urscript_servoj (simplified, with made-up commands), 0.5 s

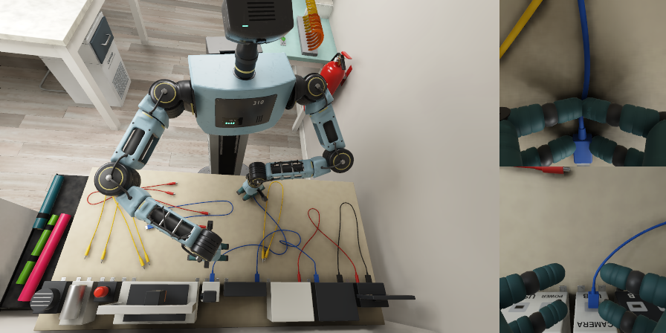R joints 69 41 -82 92 74 -85 -27, 498 -179 101, -1 0 -100, 22 98 0, 26, tips 19 -21 109, 19 21 109, -19 21 109, -19 -21 109. L joints 56 27 -105 117 49 -80 -150, 259 42 -9, 0 0 -100, 37 -93 0, 0, tips 19 5 107, 19 -6 107, -19 -13 107, -19 13 107. Torso joints 795. Base. Camera 598 -167 984, -42 21 -88, 21 97 13
right: servoj([1.2062, 0.7121, -1.4256, 1.5972, 1.2970, -1.4847, -0.4722])
right: rq_move(195)
right: set_thumb([0.019, -0.021, 0.109])
right: set_index([0.019, 0.021, 0.109])
right: set_middle([-0.019, 0.021, 0.109])
right: set_ring([-0.019, -0.021, 0.109])
left: servoj([0.9838, 0.4750, -1.8359, 2.0501, 0.8480, -1.3902, -2.6113])
left: rq_move(255)
left: set_thumb([0.019, 0.005, 0.107])
left: set_index([0.019, -0.006, 0.107])
left: set_middle([-0.019, -0.013, 0.107])
left: set_ring([-0.019, 0.013, 0.107])
set_torso([0.795])
set_base([0.000, 0.000, 0.0000])

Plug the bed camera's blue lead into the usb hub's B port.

right: servoj([1.2062, 0.7134, -1.4255, 1.6001, 1.2967, -1.4850, -0.4707])
right: rq_move(194)
right: set_index([0.019, 0.022, 0.108])
left: servoj([1.0265, 0.5048, -1.7428, 2.1775, 0.9312, -1.5087, -2.4446])
left: set_thumb([0.019, -0.005, 0.099])
left: set_index([0.019, 0.009, 0.094])
left: set_middle([-0.019, 0.003, 0.095])
left: set_ring([-0.019, -0.002, 0.095])
set_base([0.000, 0.000, 0.0001])
